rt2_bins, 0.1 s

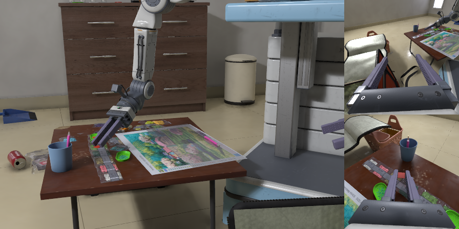R 550 -583 50, 85 -6 -53, -12 -99 -8, 20. L 582 62 182, 37 -87 -33, -92 -39 1, 80. Camera 1340 159 411, -82 -51 -25, -52 85 -1

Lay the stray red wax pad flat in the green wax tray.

0 114 115 127 127 129 119 199 128 128 128 128 128 128 0
